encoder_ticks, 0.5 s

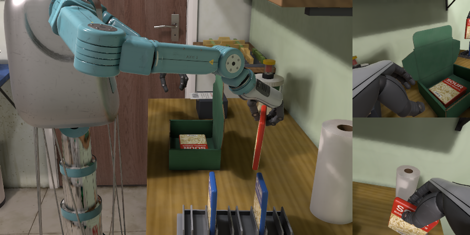R joints 63 84 -72 101 80 -37 54, 484 -422 300, 16 48 -86, 91 -40 -6, 10, tips 15 34 124, 20 59 125, 4 59 125. L joints 28 73 -63 113 93 -10 3, 378 221 182, 0 -57 -82, -93 30 -21, 44, tips 15 -17 125, 21 -76 125, 4 -76 125. Torso joints 547. Base. Camera 62 -1384 702, 19 91 -37, 98 -20 1
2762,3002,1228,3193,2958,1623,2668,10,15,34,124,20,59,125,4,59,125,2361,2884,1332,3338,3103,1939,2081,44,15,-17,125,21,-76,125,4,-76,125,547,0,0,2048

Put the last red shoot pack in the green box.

2729,3020,1232,3470,2702,1463,3257,0,17,49,119,20,49,122,5,54,123,2361,2884,1331,3338,3103,1939,2081,44,16,-17,124,21,-76,125,4,-76,125,547,0,0,2048
